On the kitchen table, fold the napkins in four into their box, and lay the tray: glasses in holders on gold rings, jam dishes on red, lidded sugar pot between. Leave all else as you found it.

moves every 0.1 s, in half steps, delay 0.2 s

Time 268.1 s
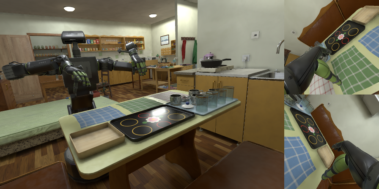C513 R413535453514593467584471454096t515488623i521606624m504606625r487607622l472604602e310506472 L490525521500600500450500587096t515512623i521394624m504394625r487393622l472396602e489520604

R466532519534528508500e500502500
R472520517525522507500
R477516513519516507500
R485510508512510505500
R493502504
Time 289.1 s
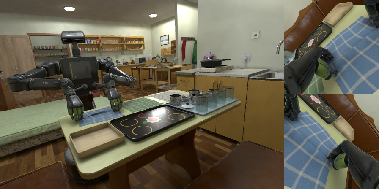C513 R403579458501600499566499425000t514543622i521547625m505544623r488547622l472549609e310523474 L447578487501600499457502590042t515482624i521425625m504424625r488425622l472423609e471548576

Lt501500500
hold
Lm499499500
hold
L500506503t500499500
hold
Lt501500501i500501500m500500501
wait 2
L500508503
Lm501500500
L501506504
Rt506533481
L500506503
Lt501500499
hold
Rt506533480
hold
Li500499500
L500506503
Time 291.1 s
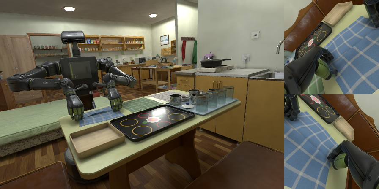C513 R403579458501600499566499425000t514543622i521547625m505544623r488547622l472549609e310523474 L447578487500600499457501590041t516482624i521425625m504425625r488425622l472423609e471548576

Lt500500501m499500501
hold
L500508503
L500508503
hold
L500506503m500499500
hold
hold
hold
Lt500500499
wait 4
L500506503
Lt500500501
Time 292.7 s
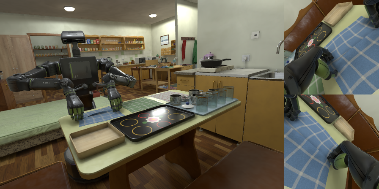C513 R403579458501600499566499425000t514543622i521547625m505544623r488547622l472549609e310523474 L447578486500600499457501590042t515482624i521425625m504425625r488425622l472423609e471548576

hold
Li500500501
hold
hold
Lm501499501
Li500500499
L501506504
hold
hold
hold
Lm499500500
hold
hold
L500506503
Lt499501499
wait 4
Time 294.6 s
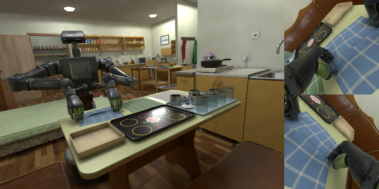C513 R403579458501600499566499425000t514543622i521547625m505544623r488547622l472549609e310523474 L447578486500600499457501590042t515482624i521425625m504425625r488425622l472423609e471548576

Lt500500501
hold
L500506503
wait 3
Lm501499501
hold
Lt501500500
L498506504
hold
hold
Lt500502500i500498500m500498500r500498500l500498500
Lt500507500i500494500m500493500r500495500l500495500
L500506503t500508500l500495500
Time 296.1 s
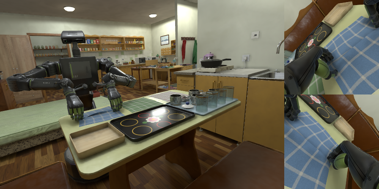C513 R403579458501600499566499425000t514543622i521547625m505544623r488547622l472549609e310523474 L447578487500600499457501590041t515481624i521425625m504425625r488425622l472423609e471548576

Lt500508500m500493501
Lt501506500
Lt501505500m499495501r500499500
L500504503t500502500i500501500m499497501r500501500l500501500
Lt500496500i500505500m500503500r500505500l500505500
Lt500495500m500504500
Li500504500m500504500r500505500l500505500
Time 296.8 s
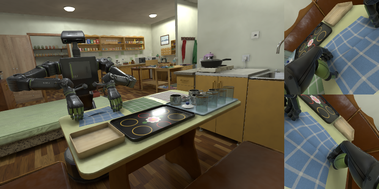C513 R403579458501600499566499425000t514543622i521547625m505544623r488547622l472549609e310523474 L447578487500600499457501590052t515487624i521420625m504420625r488420622l472418609e471548576

Lt500495500i500504500m500504500r500505500l500505500
Li500504500m500504500r500505500l500505500
Lt500501500m500504500r500505500l500505500
Li500504500m500504500r500505500l500505500
Lm500504500r500505500l500505500
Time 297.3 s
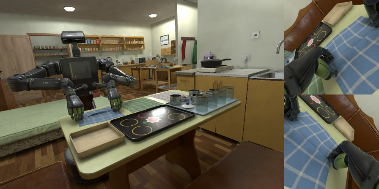C513 R403579458501600499566499425000t514543622i521547625m505544623r488547622l472549609e310523474 L447578487500600499457501590041t515483624i521427625m504426625r488429622l472427609e471548576

Li500504500m500504500r500505500l500505500
Li500503500m500504500r500505500l500505500
Li500503500m500504500r500505500l500505500
Li500504500m500504500r500505500l500505500
Lm500504500r500505500l500505500
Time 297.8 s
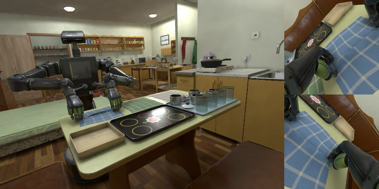C513 R403579458501600499566499425000t514543622i521547625m505544623r488547622l472549609e310523474 L447578486500600499457501590038t515484624i521431625m504432625r488436622l472434609e471548576

Li500504500m500504500r500505500l500505500
Li500503500m500504500r500505500l500505500
Li500504500m500504500r500505500l500505500
Lm500504500r500505500l501505500
Li500504500m500504500r500505500l501505500
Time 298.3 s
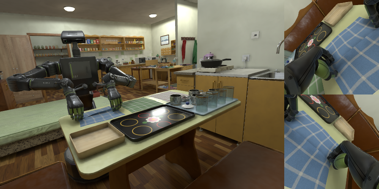C513 R403579458501600499566499425000t514543622i521547625m505544623r488547622l472549609e310523474 L447578486500600499457501590032t515484624i521436625m504438625r488444622l472442609e471548576

Lm500504500r500505500l500505500
Li500504500m500504500r500505500l500505500
Li500503500m500504500
Li500503500m500504500
Li500503500m500504500
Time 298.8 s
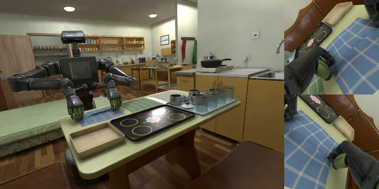C513 R403579458501600499566499425000t514543622i521547625m505544623r488547622l472549609e310523474 L447578486500600499457501590026t515484624i521441625m504444625r488451622l472450609e471548576

L498506504i500503500m500504500
Li500503500m500504500
L498504504i500503501m500504501
Li500503501m500504501
Li500504500
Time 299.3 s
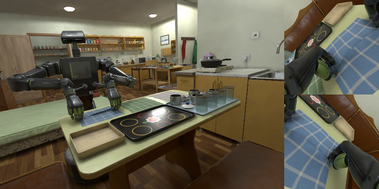C513 R403579458501600499566499425000t514543622i521547625m505544623r488547622l472549609e310523474 L447578486500600499457501590020t515484624i521447625m504450625r488453622l472451609e471548576

Lt500491500i500501500m499500500
Lt502473496i499509496m500503498
Lt504459488i498517492m501507496
Lt505455480i498522488m501510494
hold
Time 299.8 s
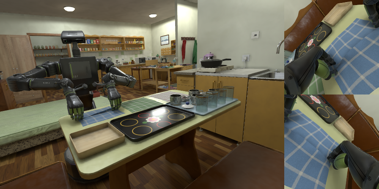C513 R403579458501600499566499425000t514543622i521547625m505544623r488547622l472549609e310523474 L447578487500600499457501590000t515470623i520454624m504455624r488453622l472451609e471548576

hold
L501504502t504462481i497522488m500510494
hold
hold
Lt505461480
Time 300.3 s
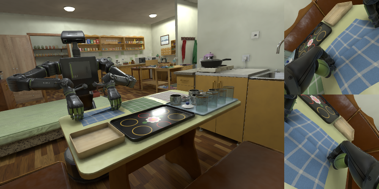C513 R403579458501600499566499425000t514543622i521547625m505544623r488547622l472549609e310523474 L447578487500600499457501590000t516468623i521454624m504455624r488453622l472451609e471548576

hold
R498502501 L501502504
R498500501 L501498504
R498494501 L501492502
R498486501 L501484502
R502478499 L500478500
R502474499 L502474499
